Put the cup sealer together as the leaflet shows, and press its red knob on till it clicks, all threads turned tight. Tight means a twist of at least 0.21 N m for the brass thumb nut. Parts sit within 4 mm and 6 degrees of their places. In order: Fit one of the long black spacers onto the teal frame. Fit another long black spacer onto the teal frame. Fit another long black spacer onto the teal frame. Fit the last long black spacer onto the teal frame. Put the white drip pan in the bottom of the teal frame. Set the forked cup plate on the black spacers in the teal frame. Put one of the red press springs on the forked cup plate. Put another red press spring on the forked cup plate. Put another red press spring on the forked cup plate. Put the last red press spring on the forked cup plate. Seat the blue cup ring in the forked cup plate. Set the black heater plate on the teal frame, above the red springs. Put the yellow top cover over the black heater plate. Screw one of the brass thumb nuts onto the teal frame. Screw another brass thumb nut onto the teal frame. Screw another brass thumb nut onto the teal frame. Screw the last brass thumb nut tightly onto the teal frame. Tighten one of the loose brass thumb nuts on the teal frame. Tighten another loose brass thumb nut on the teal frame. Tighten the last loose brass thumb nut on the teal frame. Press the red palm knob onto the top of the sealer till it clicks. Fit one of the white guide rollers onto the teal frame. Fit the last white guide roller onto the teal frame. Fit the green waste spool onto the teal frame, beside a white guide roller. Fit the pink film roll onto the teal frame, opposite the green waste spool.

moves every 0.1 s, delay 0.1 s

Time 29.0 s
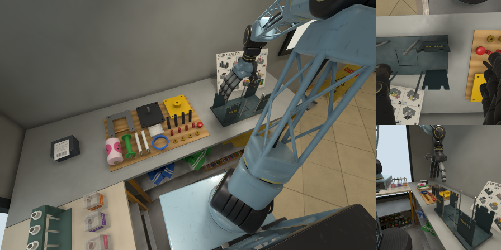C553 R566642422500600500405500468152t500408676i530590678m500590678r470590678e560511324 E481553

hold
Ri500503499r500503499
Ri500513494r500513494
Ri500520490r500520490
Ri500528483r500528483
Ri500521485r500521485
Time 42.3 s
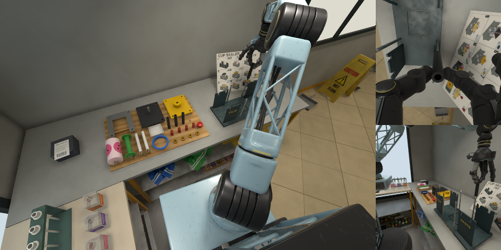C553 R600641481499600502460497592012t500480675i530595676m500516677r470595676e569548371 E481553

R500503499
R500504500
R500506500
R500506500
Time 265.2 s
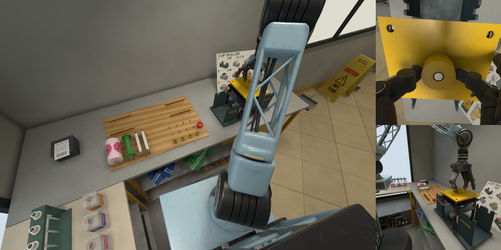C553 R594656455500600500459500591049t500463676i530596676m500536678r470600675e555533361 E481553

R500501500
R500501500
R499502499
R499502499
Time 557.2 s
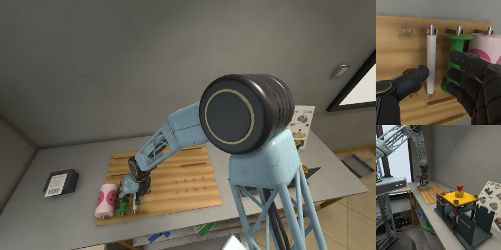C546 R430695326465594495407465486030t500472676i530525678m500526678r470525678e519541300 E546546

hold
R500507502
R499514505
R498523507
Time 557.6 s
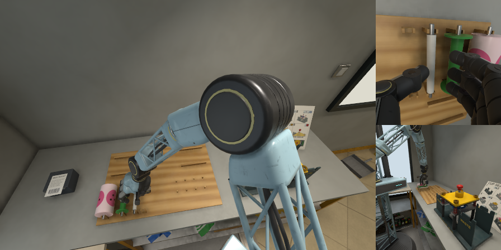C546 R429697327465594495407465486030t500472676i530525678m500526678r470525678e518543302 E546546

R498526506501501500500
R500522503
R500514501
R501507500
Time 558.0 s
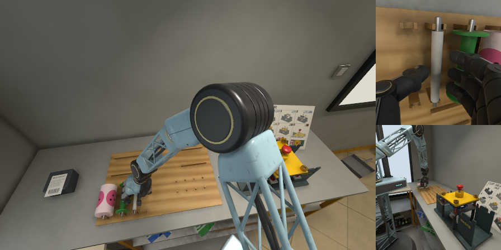C546 R429706329465594496407465487030t500472676i530525678m500526678r470525678e515549306 E546546

hold
hold
Rt500502500i500498500m500499500r500499500
Rt500505500i500494500m500496500r500496500
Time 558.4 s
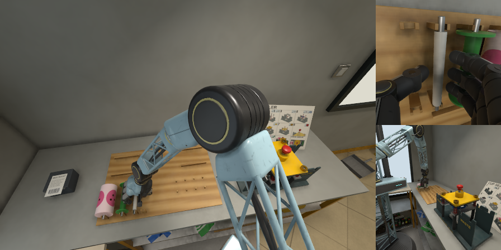C546 R429708329465594496407465487030t500473676i530525678m500526678r470525678e515549306 E546546

Rt500505500
Rt500505500i500494500m500496500r500496500
Rt500505500i500494500m500496500r500496500
Rt500505500i500494500m500496500r500496500
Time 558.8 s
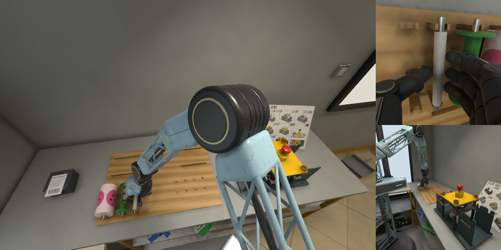C546 R429707329465594496407465487019t500478676i530518678m500521678r470521678e515549306 E546546

Rt500505500i500499499m500496500r500496500
Rt500499500i500500499m500496500r500496500
Rt500499499m500499500r500501500
Rt500504498i500496499r500499499
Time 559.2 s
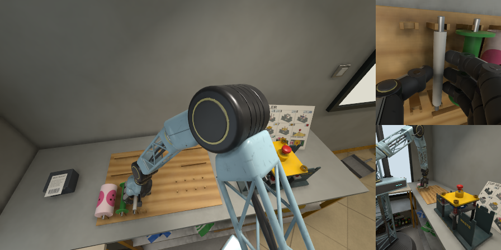C546 R429707329465594496407465487016t500479676i530518678m500518678r470518678e515549306 E546546

Rt500508497i500495499m500499499r500498499
Rt500510497i500494499m500497499r500496499
hold
hold
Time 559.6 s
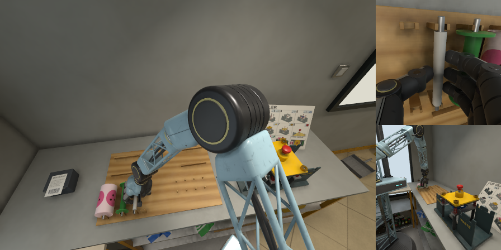C546 R429708329465594496407465487014t500481675i530517679m500518678r470518678e515549306 E546546

Rt500507498i500494498
hold
hold
hold
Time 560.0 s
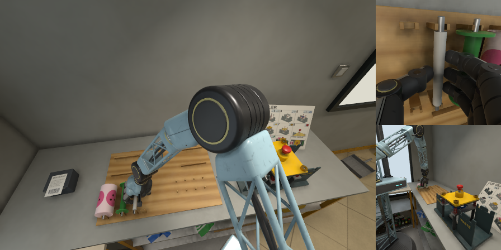C546 R429707329465594496407465487014t500481676i530517679m500518678r470518678e515549306 E546546

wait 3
R500493500
R501485500
R502473500500500501500
R505466500
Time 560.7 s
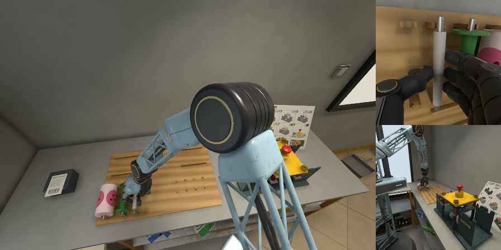C546 R429702329465594496407465487014t500481676i530517678m500518678r470518678e517545304 E546546

R514466503499500502500
R526472504499499503500e535483495
R540478508499500504500e543484496
R548480509499500505500e548484495
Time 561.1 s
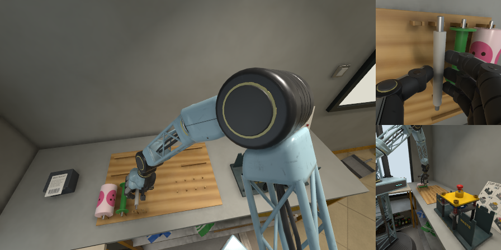C546 R439690331462592495409461487014t500481676i530517678m500518678r470518678e531537300 E546546

R552481509499500505500e550486494
R552482510499500506500e547486491
R548484509498500505500e543489490
R543485508498500505500e542493492
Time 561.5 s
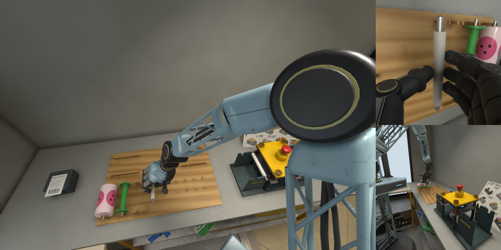C546 R459683335455589495412454488014t500481676i530517678m500518678r470518678e550532297 E546546

R541485507499499504500e543495493
R541485507499499504500e544496492
R542485507499500504500e543497490
R543485508499500505500e543498488
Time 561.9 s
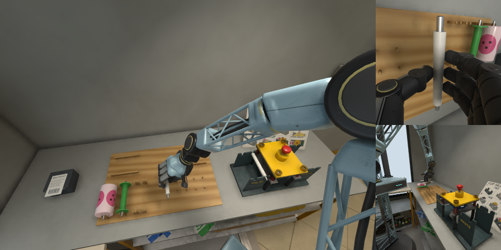C546 R476677338450586493415449488014t500481676i530517678m500518678r470518678e568529293 E546546

R544484509499500505500
R546484509498500505500
R548483509498500505500
R550483509499500505500
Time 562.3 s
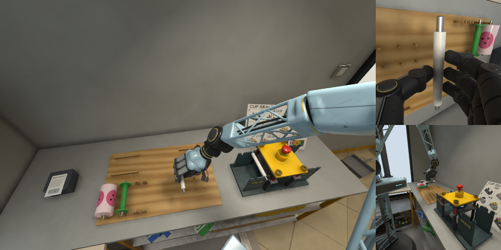C546 R495670341444582492419443488014t500481676i530517678m500518678r470518678e585529286 E546546

R552482509499500506500
R552482509499500506500e533501481
R552482510499500506500
R551482509499499505500
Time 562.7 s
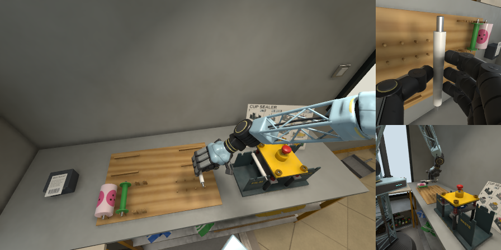C546 R516662345437577492423437489014t500481676i530517678m500518678r470518678e599529278 E546546

R552482510499500505500
R552483510498500506500
R552483510498500506500
R552483510499499505500e521507489
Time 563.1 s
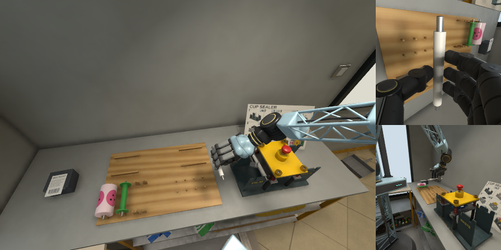C546 R537655349431572490429430490014t500481676i530517678m500518678r470518678e610531271 E546546

R552482510499500505500e519506490
R551482509499500506500i500496499m500496498r500495498e520508492
R552482510499500506500e522511493
R552483510499500505500
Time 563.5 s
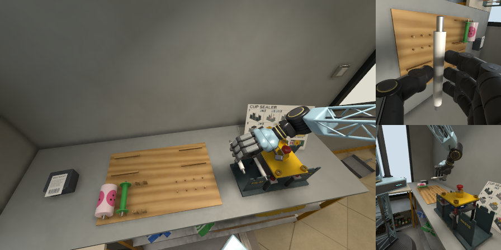C546 R559647353426566490434425490014t500481676i530517679m500518678r470518678e619534267 E546546

R551482510498500505500
R551482509498500506500
R552483510499500506500
R551483510499500506500
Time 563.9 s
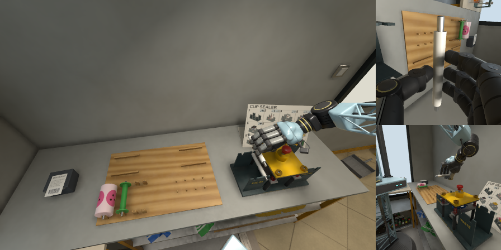C546 R580640357421560489440420492014t500481676i530517679m500518677r470518677e628540265 E546546

R551482510499500506500
R551483510499499505500
R552483509499499505500
R552484510499500506500e517524508
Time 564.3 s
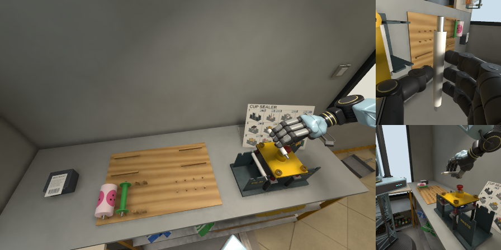C546 R602632360417554487446416492014t500481676i530517679m500518677r470518677e636548266 E546546

R552486510499500506500
R552491510499500506500
R553497510499500506500
R552508510499500506500
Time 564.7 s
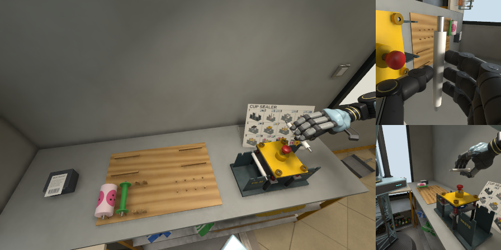C546 R624627364413547487453412493014t500481676i530517679m500518677r470518677e644561271 E546546

R548519510499500506500
R541532509499500505500
R533543507499500504500
R523552505499500503500
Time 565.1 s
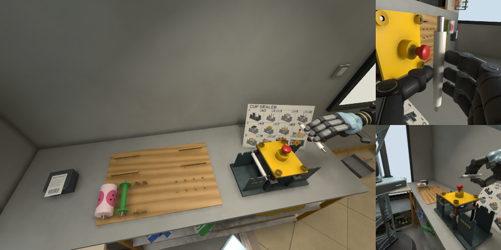C546 R642639368410541487460409495014t500481676i530517679m500518677r470518677e651581278 E546546

R513556504
R506546503
R502524501
R500505500
